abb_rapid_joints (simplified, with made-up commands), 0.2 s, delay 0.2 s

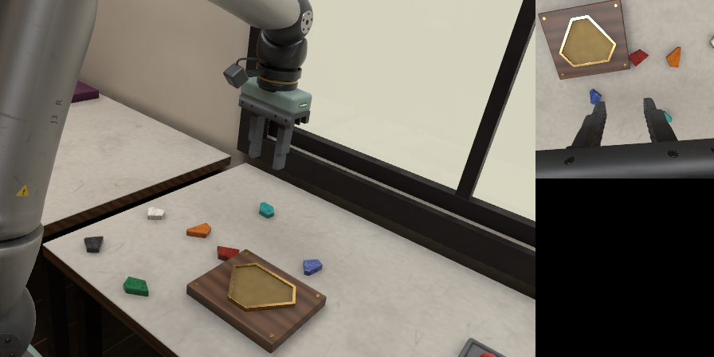R joints 2 13 4 97 -1 70 6, 514 11 214, 0 0 -100, 7 100 0, 44. Torso joints 437. Camera -86 -412 544, 73 51 -45, 62 -78 13
MoveAbsJ [2.1,13.3,4.1,97.2,-1.2,69.7,6.2], v10, fine, tool0;
g_MoveTo 43.9;
Set_torso [436.6];

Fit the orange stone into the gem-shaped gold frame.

MoveAbsJ [-5.0,18.7,6.1,106.3,-2.3,55.1,18.8], v400, fine, tool0;
